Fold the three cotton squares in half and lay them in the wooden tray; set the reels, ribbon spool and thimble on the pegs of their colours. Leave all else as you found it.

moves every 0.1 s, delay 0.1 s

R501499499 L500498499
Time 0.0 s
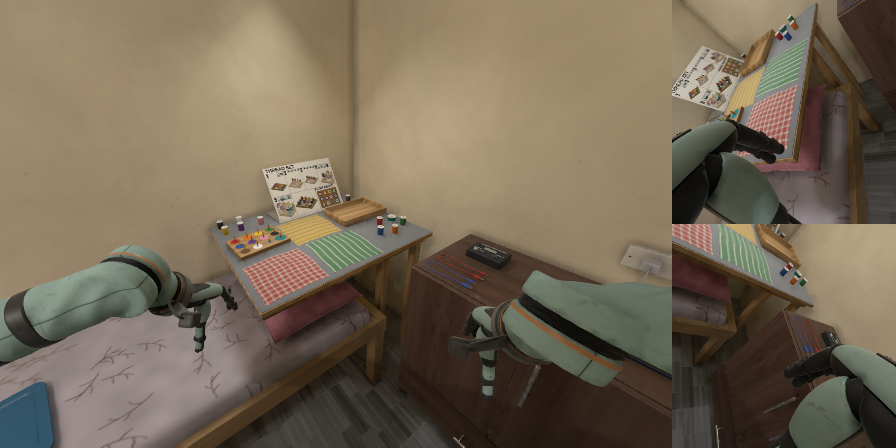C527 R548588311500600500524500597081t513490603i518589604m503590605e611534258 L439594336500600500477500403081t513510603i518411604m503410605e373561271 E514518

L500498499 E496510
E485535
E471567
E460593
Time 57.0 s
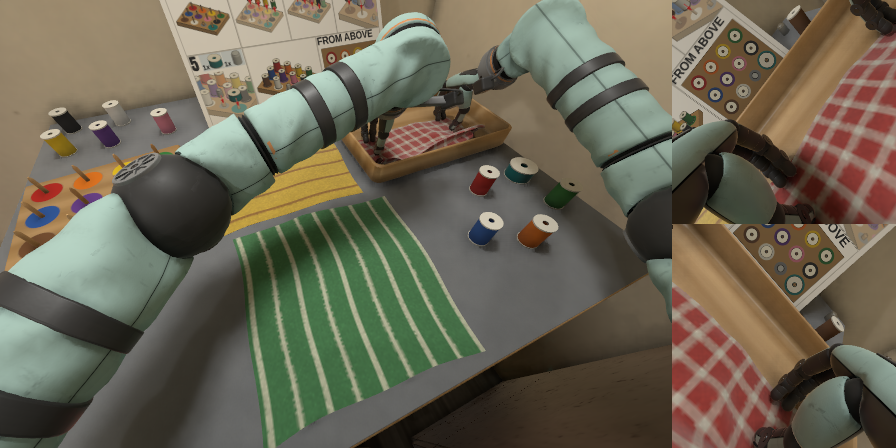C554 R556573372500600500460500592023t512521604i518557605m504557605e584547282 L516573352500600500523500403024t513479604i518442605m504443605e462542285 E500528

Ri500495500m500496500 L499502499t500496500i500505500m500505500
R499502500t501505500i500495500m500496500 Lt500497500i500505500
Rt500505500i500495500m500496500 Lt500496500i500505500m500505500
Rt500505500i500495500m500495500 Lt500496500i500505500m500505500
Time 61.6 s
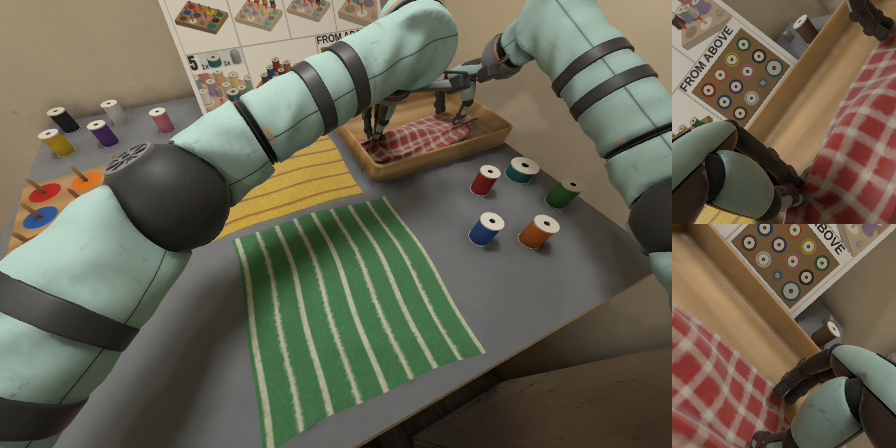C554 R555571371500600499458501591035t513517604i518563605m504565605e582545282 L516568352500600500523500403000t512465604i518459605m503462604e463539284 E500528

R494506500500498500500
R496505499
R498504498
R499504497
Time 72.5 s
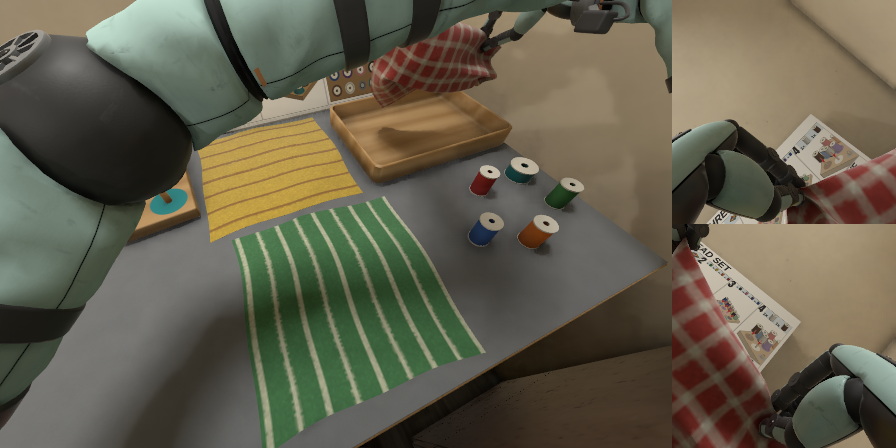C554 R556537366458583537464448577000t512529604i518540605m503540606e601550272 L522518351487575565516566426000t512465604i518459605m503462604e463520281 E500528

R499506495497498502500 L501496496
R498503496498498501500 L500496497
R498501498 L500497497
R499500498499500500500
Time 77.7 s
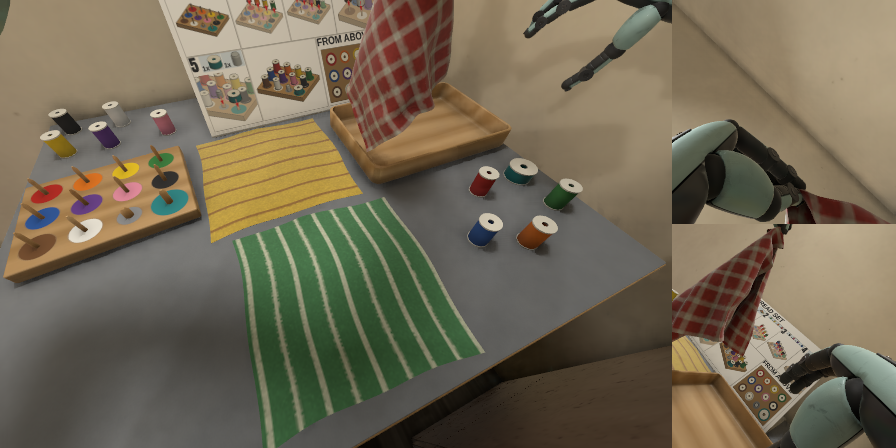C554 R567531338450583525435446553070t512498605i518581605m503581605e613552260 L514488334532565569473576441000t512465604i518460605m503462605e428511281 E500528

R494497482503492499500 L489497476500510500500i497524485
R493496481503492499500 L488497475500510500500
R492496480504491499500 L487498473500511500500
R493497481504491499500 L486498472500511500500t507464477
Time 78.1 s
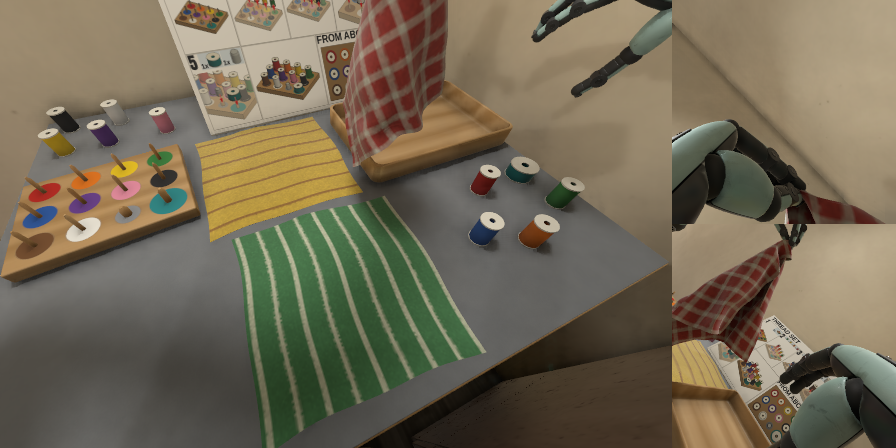C554 R564530330449583523428444541070t512498605i518581605m503581605e615554258 L510487323542564564464577446000t512465604i518460605m503462605e418513279 E500528

R493498483503492500500 L488498474500509500500
R494498485502494500500 L490499478500508500500
R495498489502495499500 L492498483500507499500
R496498492 L494498487500505500500
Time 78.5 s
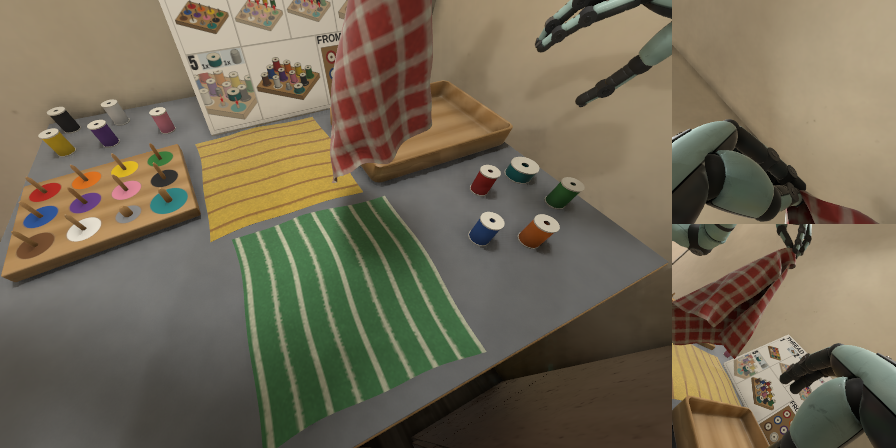C554 R562529324447582522424443531070t512498605i518581605m503581605e616555257 L506487314550564559459577452000t511465604i518460605m503462605e410514276 E500528

R497498495500498500500 L496499493
L498499497m502512492
hold
hold
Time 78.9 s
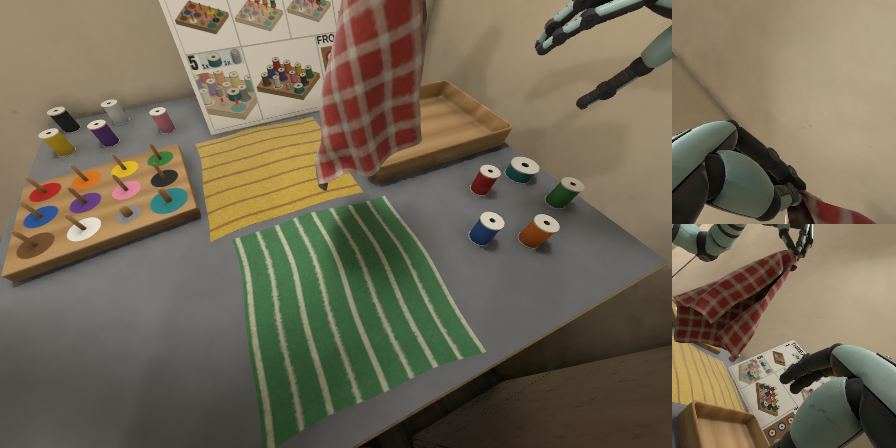C554 R561529323447582521423443530070t512498605i518581605m503581605e616555256 L505487312551564558457577452000t511465604i518460605m503462605e409514276 E500528

hold
hold
L499498499
L500498500
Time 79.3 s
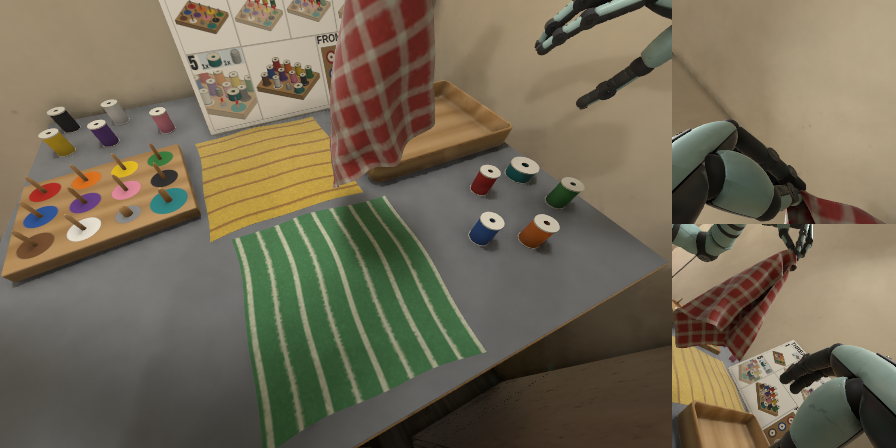C554 R561529323447582521424443530070t512498605i518581605m503581605e616555256 L505487312551564558457577452000t511465604i518460605m503462605e409514276 E500528

hold
L499498499
hold
hold
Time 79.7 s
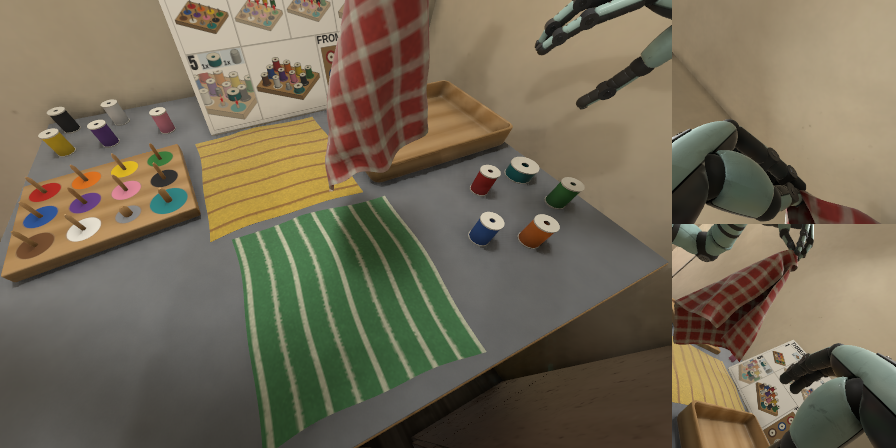C554 R561529323447582521424443530070t512498605i518581605m503581605e616555256 L505487312551564558457577452000t511465604i518460605m503462605e409514276 E500528

hold
Re503495497
Re510484490
Re513475485
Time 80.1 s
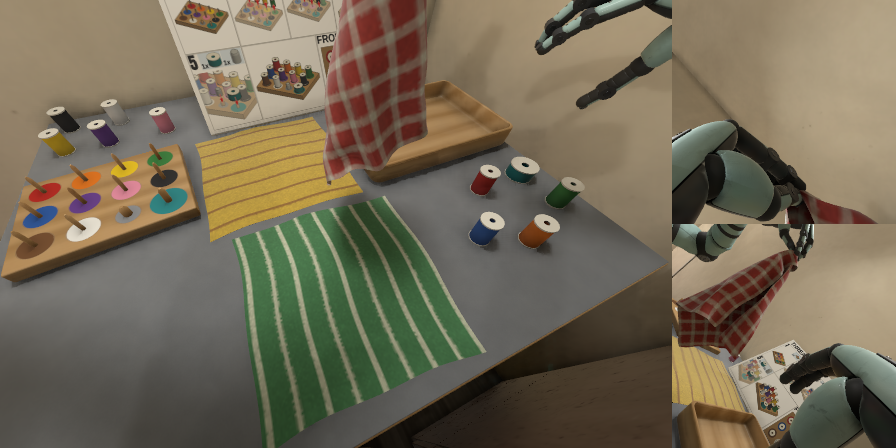C554 R561529323447582521423443530070t512498605i518581605m503581605e618551254 L505487312551564558457577452000t511465604i518460605m503462605e409514276 E500528

Re512472484
R499498498e509471486
Re506473489
R500498499e503479493
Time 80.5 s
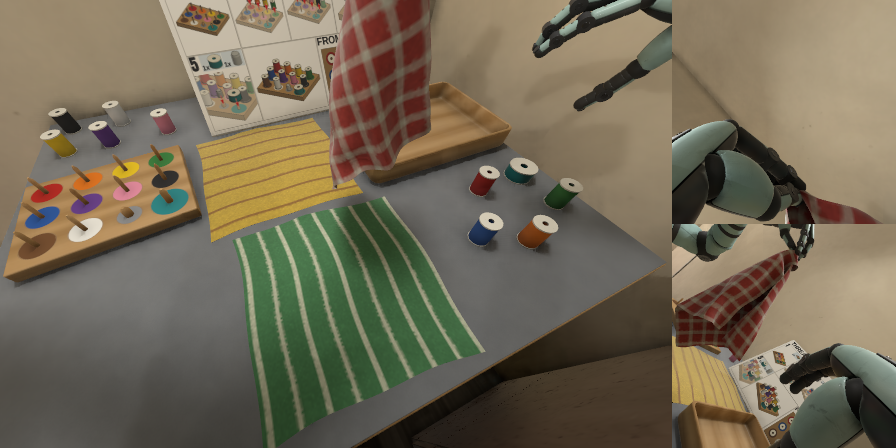C554 R561530323447582521423443530070t512498605i518581606m503581605e623539247 L505487312551564558457577452000t511465604i518460605m503462605e409514276 E500528

Re501490496
hold
hold
hold
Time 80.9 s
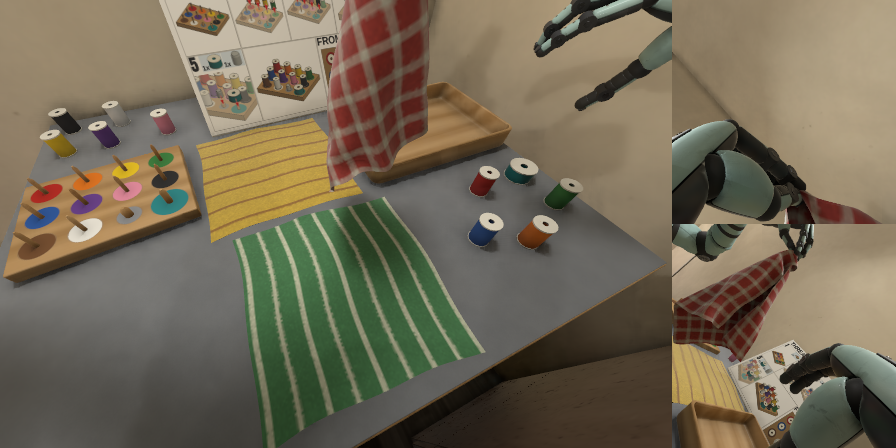C554 R562530323447582521424443530070t512498605i518581606m503581605e624536245 L505487313551564558457577452000t511465604i518460605m503462605e409515276 E500528

hold
R497498500498502502500t500502500i500497500m500496500 L499498501
R494498501495503503500t500508500i500492500m500491500e497507507 L499498503
R492498501493505505500t500504500i500498500m500499500e497510508 L499499506
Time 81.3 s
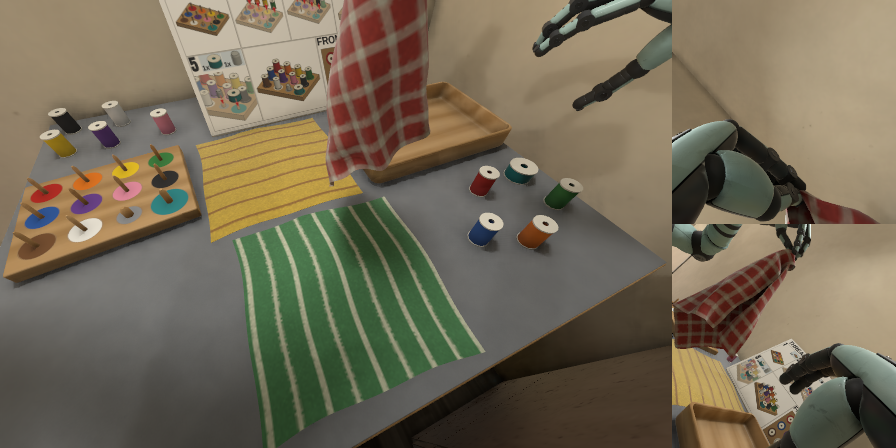C554 R560530323445581519426442534064t513501605i518577606m503577605e623536246 L505487314551564558457577452000t511465604i518460605m503462605e409515276 E500528

R491498502491506506500t501516500i499490500m500495500e497510507 L498499508
R491497503491506506500t500502500i500497500m500496500e496509509 L498498509
R490497503491507507500t500502499i500497499e496510509 L499498508500500499500
R490497502490507507500t500503499i500497500m500498500e497510506 L499499508
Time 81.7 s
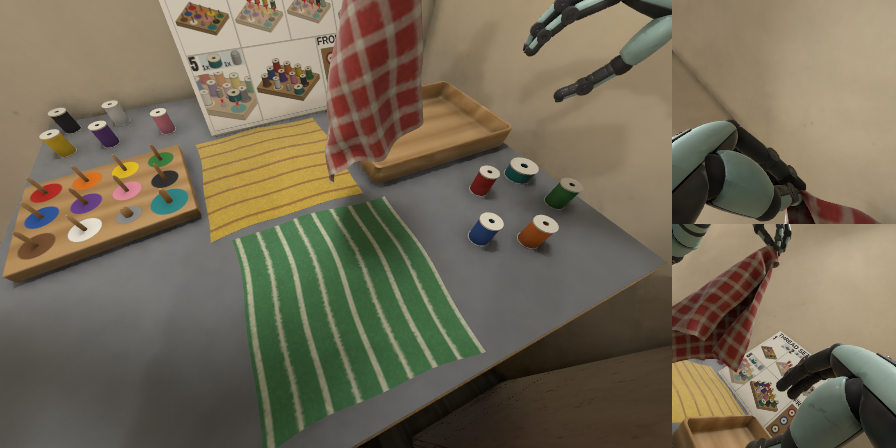C554 R557529325439578514436441549051t513508605i518571605m503572605e623540248 L505487318551564557457577452000t511465604i518460605m503462605e410516277 E500528

R490497502490506507500t501521497i500487499m500494499e496509507 L499498509
R490497503491506507500t500504500i500497500m500498500e496509507 L499498508
R491498503491507506500t500495500i500503500e497506505 L499499508
R491498502491507506500t499489501 L499499509
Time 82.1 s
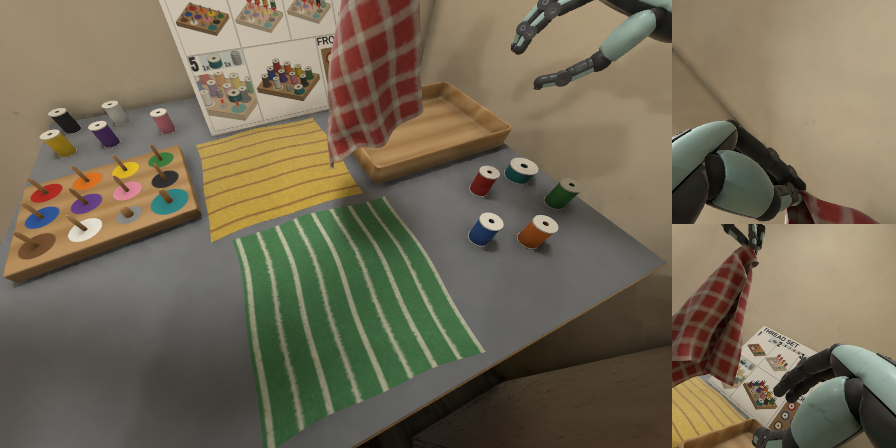C554 R552529326432573509447444563040t513516604i518566605m503569605e622542249 L505487322551564557458577452000t511465604i518460605m503462605e411517278 E500528

R490497502491507507500 L498498509
R490497502490506507500 L498498508
R490497502490506506500 L499498508
R490498503491507506500 L499499509
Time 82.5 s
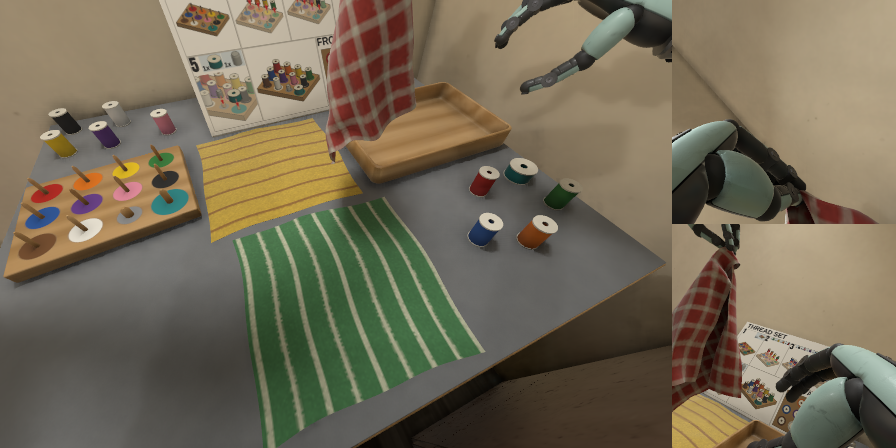C554 R548528328426567505459450576048t513509605i518570605m503570605e622541250 L505487327551564557458577452000t511465604i518460605m503462605e412518278 E500528

R491498502491507507500 L499498509
R491497502491507507500 L499498508
R491497502491507506500 L499498508
R490498502490506506500 L499499508
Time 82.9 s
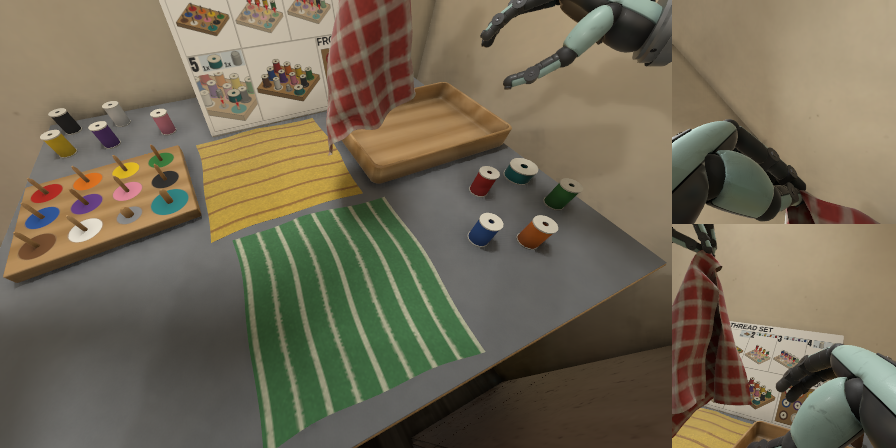C554 R544527329420560504473458587048t513509605i518570605m503570605e621538249 L505487331551564557458577452000t511465604i518460605m503462605e413518279 E500528

R490498502490506507500 L498499509
R490498502491507507500 L499498509
R490498502491507506500 L499498508
R491497502491507506500 L499498508
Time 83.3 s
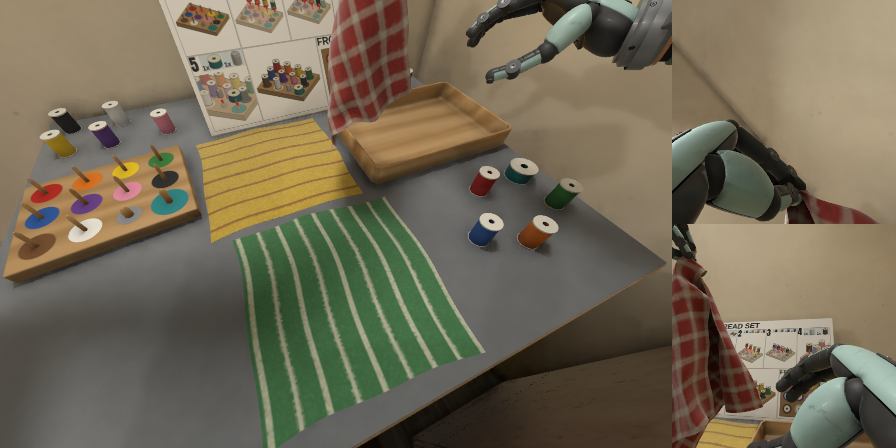C554 R540527331415552503485470594048t513509605i518570605m503570605e621535250 L505487336551564557458577452000t511465604i518460605m503462605e415519280 E500528

R490497502491507507500 L498498509
R490497502490506507500 L499498508
R490498502490506506500 L499499508
R490498502491507506500 L499499509
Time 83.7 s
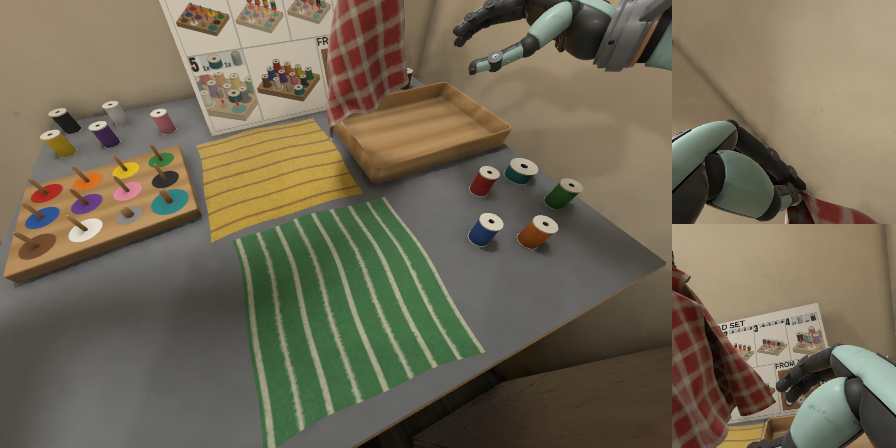C554 R536527333410543505497483599048t513509605i518570605m503570605e620532251 L505487340551564557458577452000t511465604i518460605m503462605e417519281 E500528

R491497502491507506500 L499498508
R492497501492506506500 L499498507
R492498500493505505500 L499498506
R494498500495504503500 L499498504
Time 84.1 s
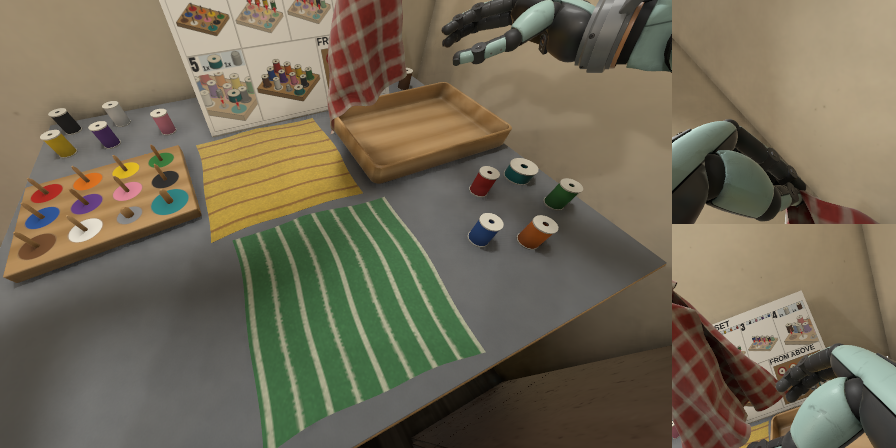C554 R532526334407536508507496600048t513509605i518570605m503570605e619529252 L505487344551564557458577452000t511465604i518460605m503462605e418520281 E500528

R496498500496502502500 L499498502
R497498499498501501500
hold
hold
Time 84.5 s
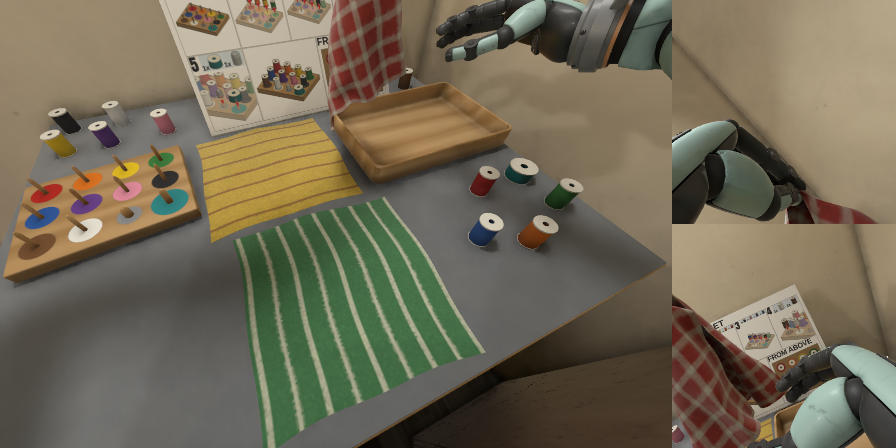C554 R531526334406534509509500600048t513509605i518570605m503570605e618529253 L505487345551564557458577452000t511465604i518460605m503462605e419520281 E500528

hold
hold
hold
hold
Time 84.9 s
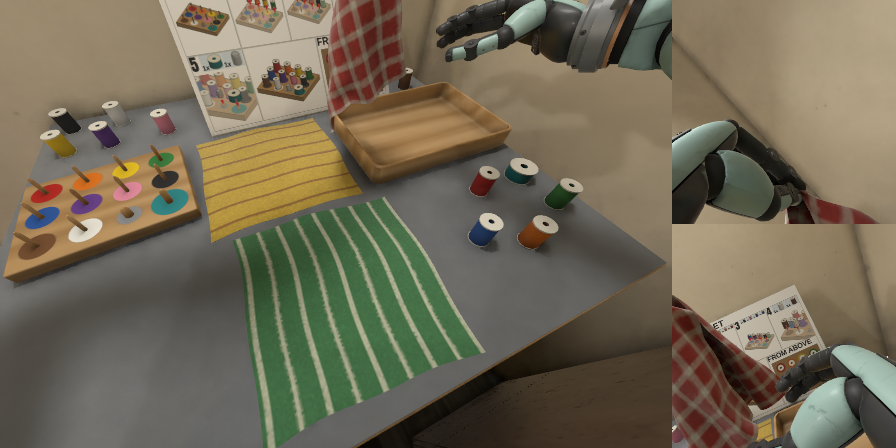C554 R531526334407534509509500600048t513509605i518570605m503570605e618529253 L505487345551564558458577452000t511465604i518460605m503462605e419520281 E500528

R499498499
hold
hold
hold
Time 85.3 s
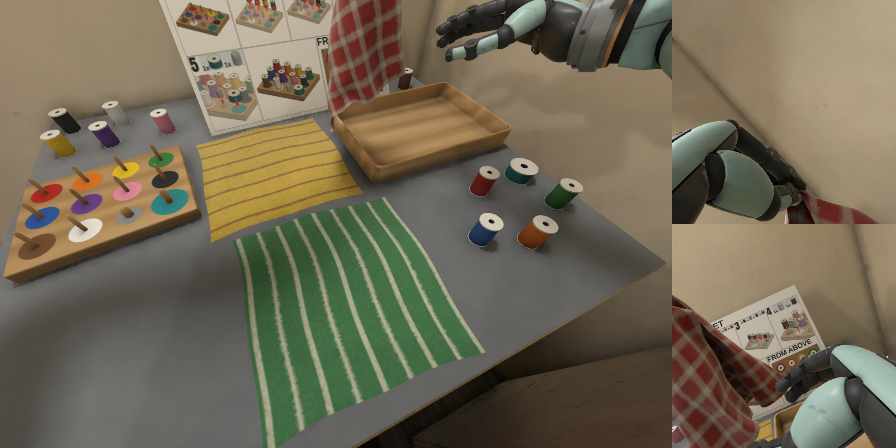C554 R531526334407534509509500600048t513509605i518570605m503570605e618529253 L505487345551564558458577452000t511465604i518460605m503462605e419520281 E500528

hold
hold
hold
hold
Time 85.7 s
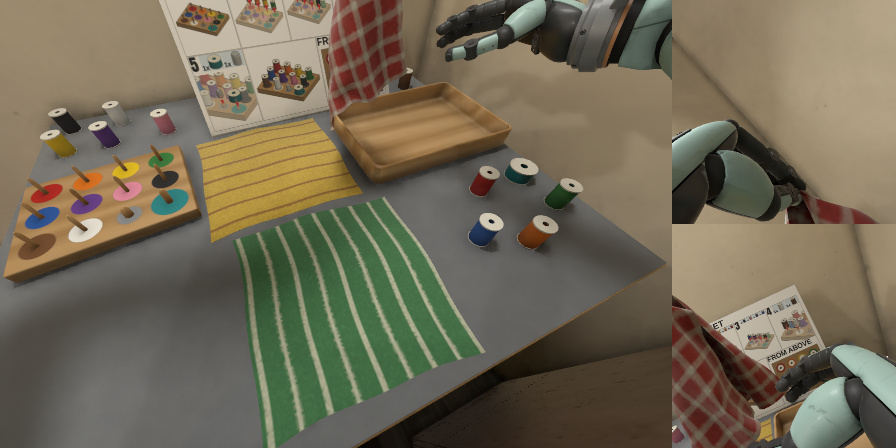C554 R531526334407534509509500600048t513509605i518570605m503570605e618529253 L505487345551564558458577452000t511465604i518460605m503462605e419520281 E500528

hold
hold
hold
hold
hold
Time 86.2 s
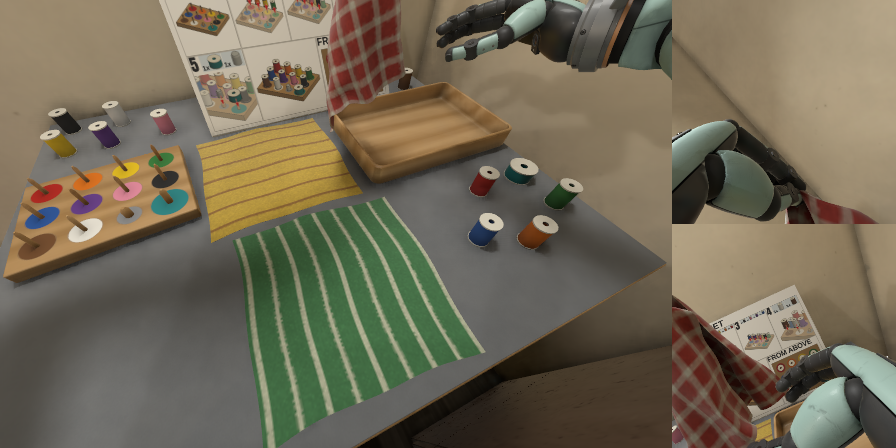C554 R531526334407534509509500600048t513509605i518570605m503570605e618529253 L505487345551564558458577452000t511465604i518460605m503462605e419520281 E500528

hold
hold
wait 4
R495499501t500503500i500498500m500498500
R491500503t500505500i500497500m500499500
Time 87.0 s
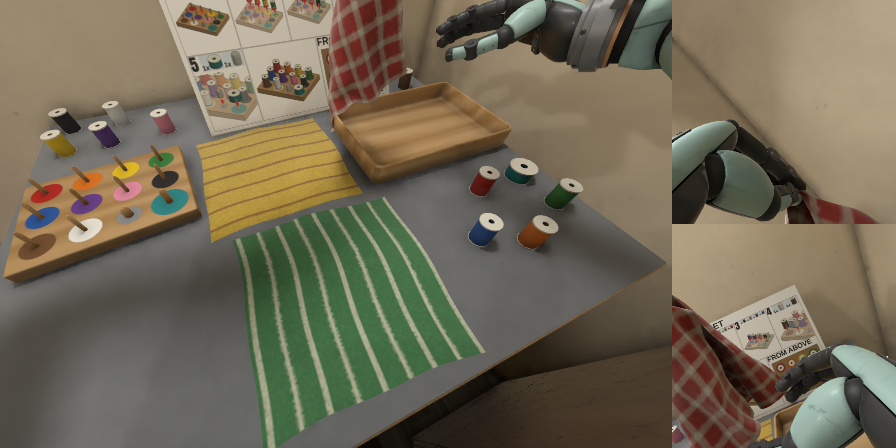C554 R531526335407534509509500600047t513509605i518569605m503569605e618529254 L505487345551564558458577452000t511465604i518460605m503462605e419520282 E500528

R487502504t501516498i500491499m500495499e492499511
R484503504t500503500i500498500m500499500e491499512
R484502504t500497500i500501500m500499500e490503514 L499499498500500500500
R483503503 L499499498
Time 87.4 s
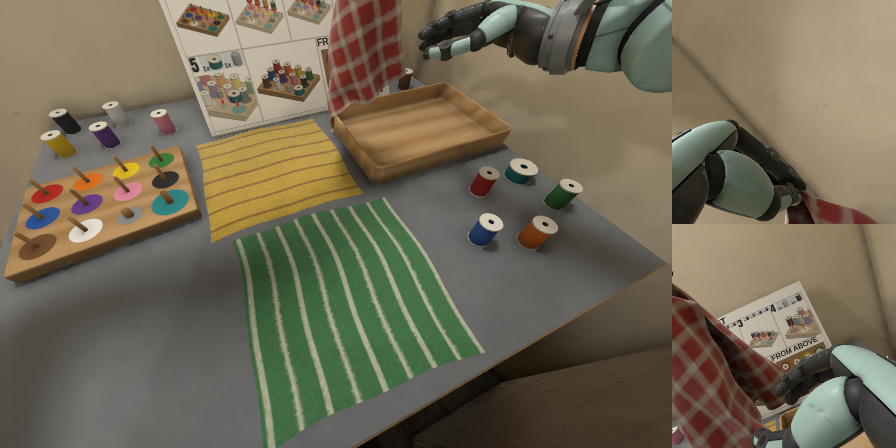C554 R525528337407535509509500600037t513516604i518565605m503567605e614529258 L505487345551564558458577452000t511465604i518460605m503462605e419520282 E500528

R483504502 L499498499
R483503501
R485503500
R488502500
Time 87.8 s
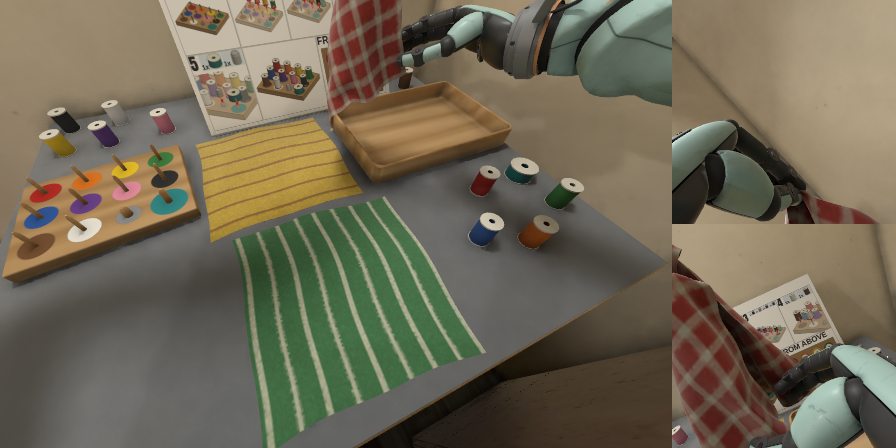C554 R518530338407534509509500600041t513512604i518567605m503567605e611530262 L505487345551564558458577452000t511465604i518460605m503462605e419519281 E500528

R490502499
R493501499
R496500499
hold
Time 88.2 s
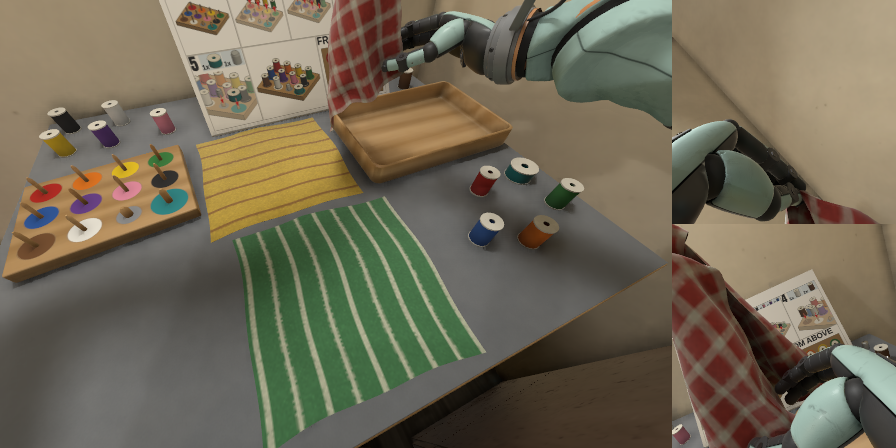C554 R515531338407534509509500600042t513512604i518567605m503567605e609530264 L505487345551564558458577452000t511465604i518460605m503462605e419519281 E500528

hold
Rt500503500i500497500m500498500
Rt500505500i500495500m500496500
Rm500496500
Rt500504500i500495500m500496500
Rt500504500i500495500m500496500
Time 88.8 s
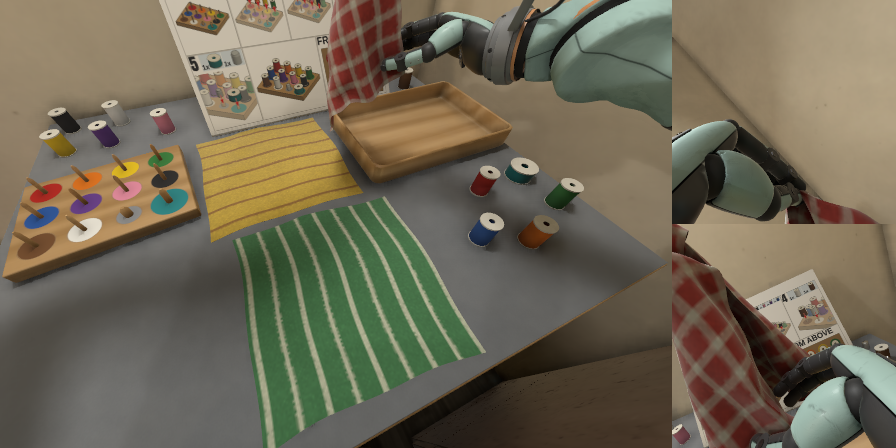C554 R515531338407534509509500600033t513517604i518562605m503563605e609530264 L505487345551564558458577452000t511465604i518460605m503462605e419519281 E500528

Rt500504500i500495500m500496500
Rt500504500i500495500m500496500
Rt500504500i500495500m500496500
Rt500504500i500495500m500496500
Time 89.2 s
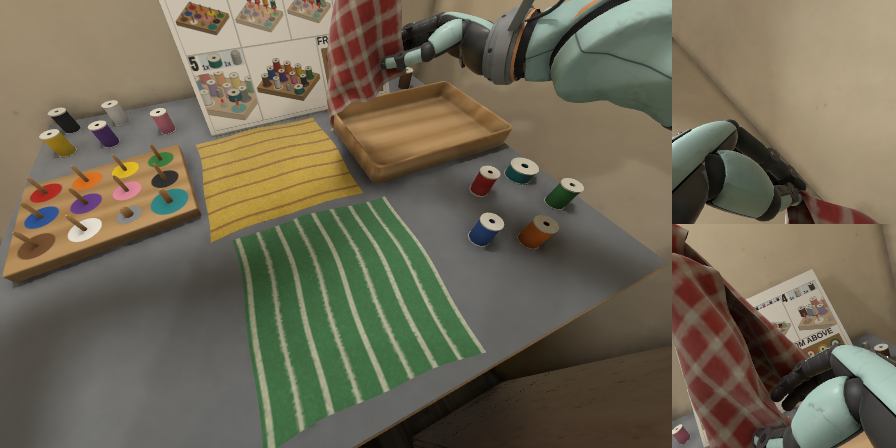C554 R515531338407534509509500600023t513521604i518556605m504558605e609530264 L505487345551564558458577452000t511465604i518460605m503462605e419519281 E500528

Rt500504500i500495500m500496500
Rt500504500i500495500m500496500
Rt500504500i500495500m500496500
Rt500504500i500495500m500496500
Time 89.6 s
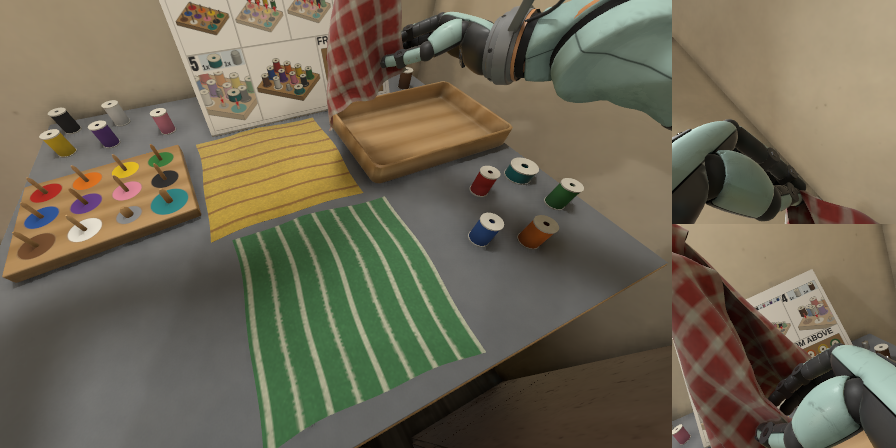C554 R515531338407534509509500600013t513525604i518550605m504553605e609530264 L505487345551564558458577452000t511465604i518460605m503462605e419519281 E500528

Rt500504500i500495500m500496500
Rt500505500i500495500m500496500
Rt500505500i500494499m500496500
Rt500505500i500494499m500496500
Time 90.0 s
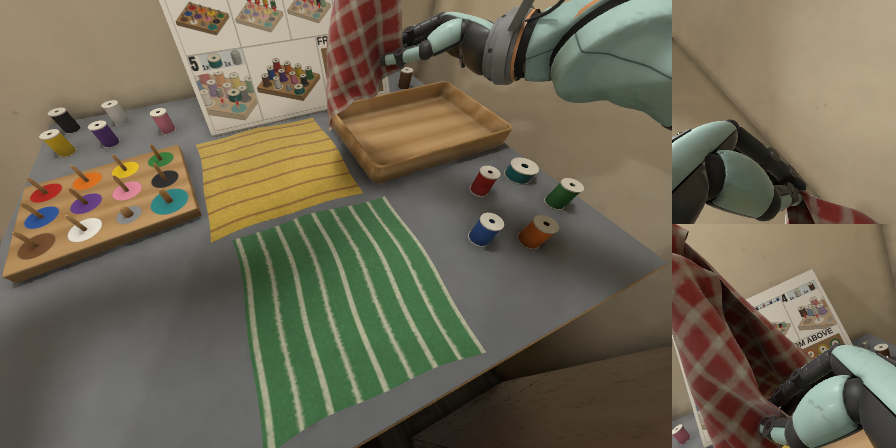C554 R515531338407534509509500600003t513530605i518544606m504548605e609530264 L505487345551564558458577452000t511465604i518460605m503462605e419519281 E500528

Rt500505500i500495499m500495500
Rt500506499m500495500
Rt500508499m500495500
Rt500503499i500497499m500495500
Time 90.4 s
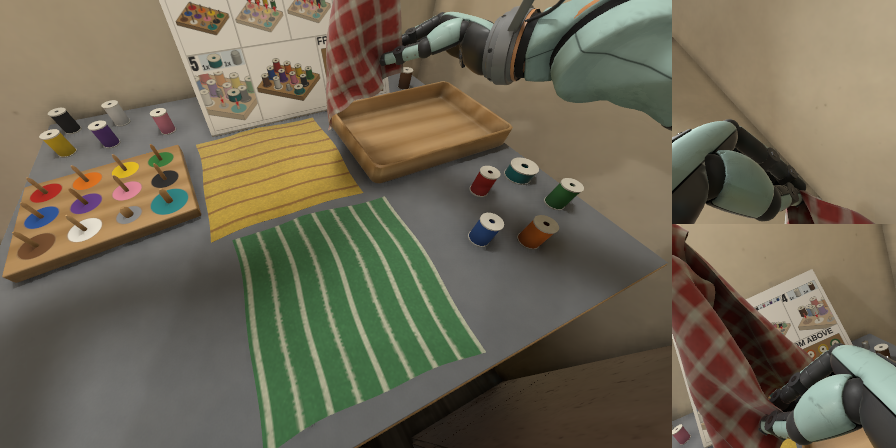C554 R515531338407534509509500600000t513531606i518543606m503543605e609530264 L505487345551564558458577452000t511465604i518460605m503462605e419519281 E500528

Rt500506499i499496499m500499500
Rt502521492i498486494m500494496
Rt504534482i496478488m501490493
Rt506542473i496471482m501486491
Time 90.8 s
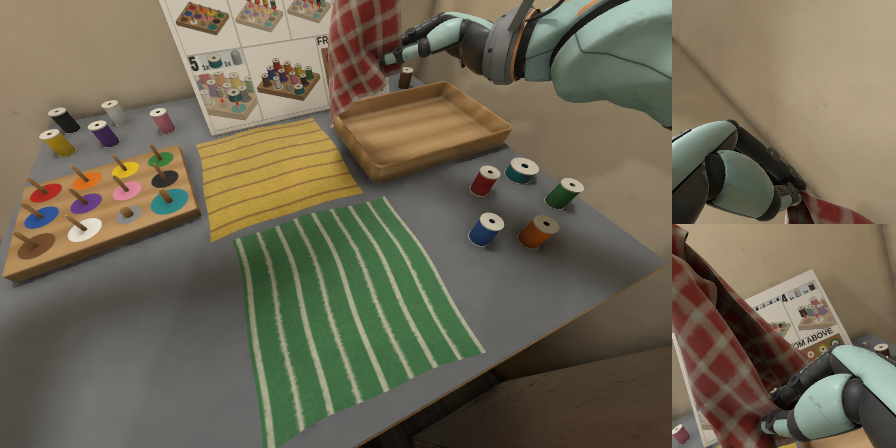C554 R515531338407534509509500600000t512532606i517543606m503542606e609530264 L505487345551564558458577452000t511465604i518460605m503462605e419519281 E500528

Rt506541474m502487492
hold
R498499498500500501500
R499499498
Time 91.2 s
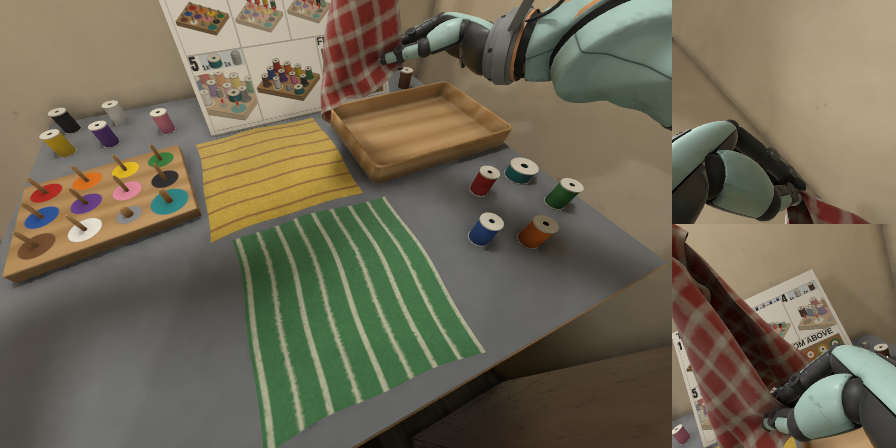C554 R515531338406534509509500600000t513535605i519542606m503542605e609531264 L505487345551564558458577452000t511465604i518460605m503462605e419519281 E500528

hold
hold
hold
R503498501502500498500 L501499499500498500500
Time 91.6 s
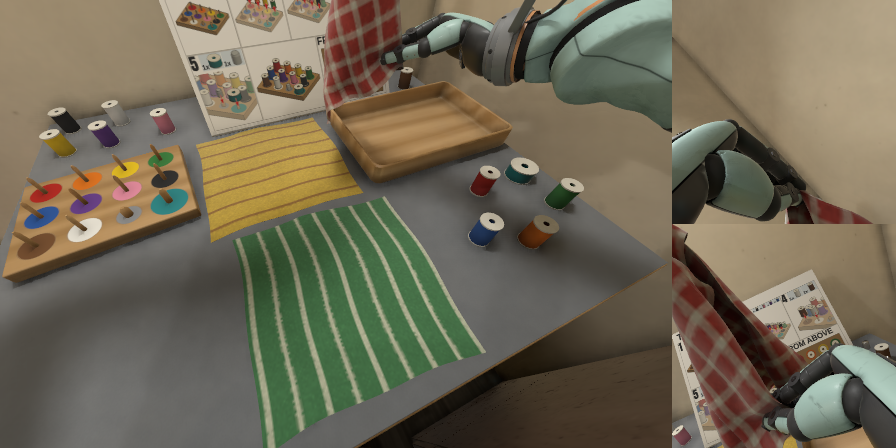C554 R515531338406534509509500600000t513535605i519542606m503542605e610531264 L505487345551564558458577452000t511465604i518460605m503462605e419519281 E500528

R508498505503500495500 L502500499499496500500
R513497508505500493500 L504501499499495500500
R515496509506500492500 L505501500500494501500
R516496510507500492500 L506502501500493501500
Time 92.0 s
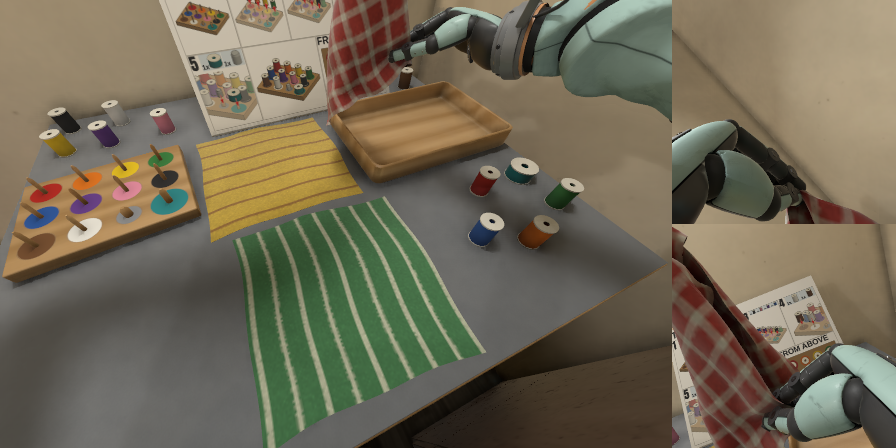C554 R519531341409540511509493599000t512535605i519542606m503542605e610530263 L506488345547565560461576449000t511465604i518460605m503462605e421519282 E500528

R516496510507500491500 L505503501499492500500e508497501
R516497510507500491500 L505503501499492501500
R515496510507500491500 L505502500499492501500
R515496510507500491500 L505503500499493500500
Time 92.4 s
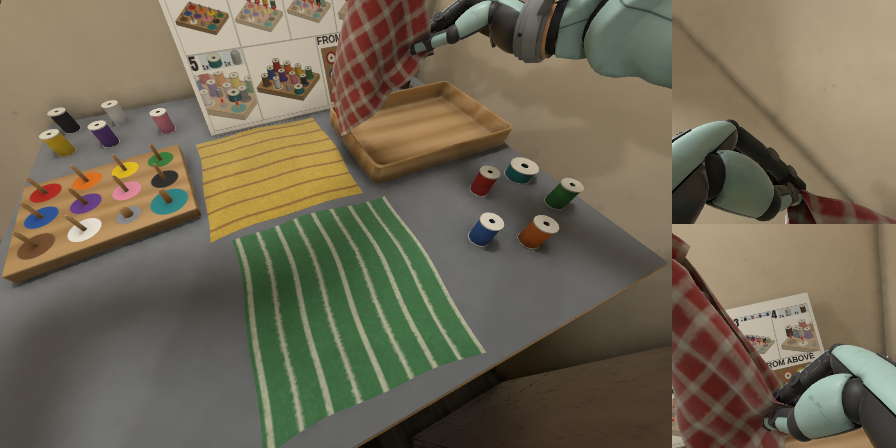C554 R527530347415551515507482598000t512535605i519542606m503542605e611529262 L509490346539566564466575443000t512464604i518460605m503462605e425517282 E500528

R515496510507500492500 L504504501500493500500
R514496510507501492500 L504504501500492501500
R514495509507501491500 L504504500499492501500
R514495509507500491500 L504504500499492500500
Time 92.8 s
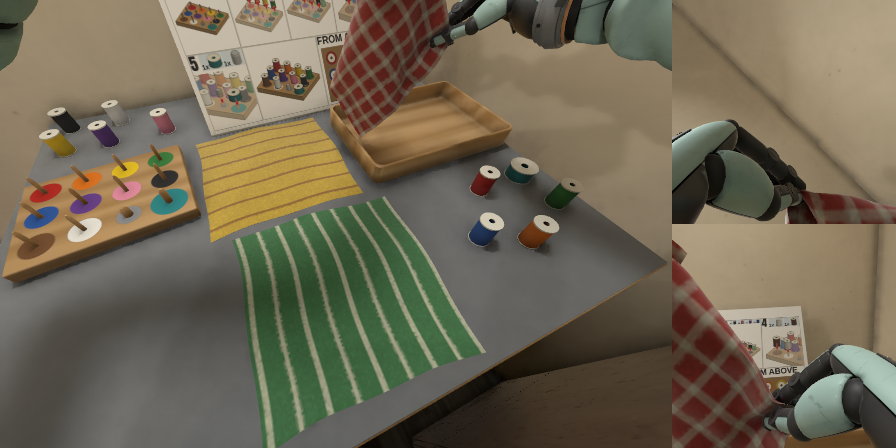C554 R534529352422559521504471596000t512535605i519542606m503542605e611529262 L511492348531567567472574439000t512464604i518460605m503462605e429516283 E500528

R513495509507500492500 L504505501499491500500
R513495509507500492500 L504506502499491500500
R513494509507500491500 L504507502500491501500
R513494509507500491500 L504507502500491501500
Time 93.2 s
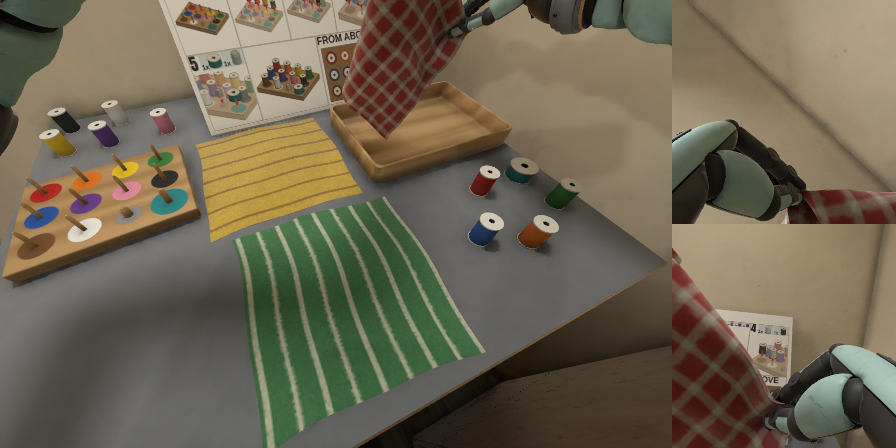C554 R541528357430566528499461592000t512536605i519542606m503542605e610530263 L513495349522568570480573435000t512464604i518460605m503462604e435516283 E500528

R512494509507500491500 L503507502499491500500
R511494509507500491500 L502507502499492500500
R510493508507500492500 L502507502499492500500
R510494508507501492500 L503507502500491500500
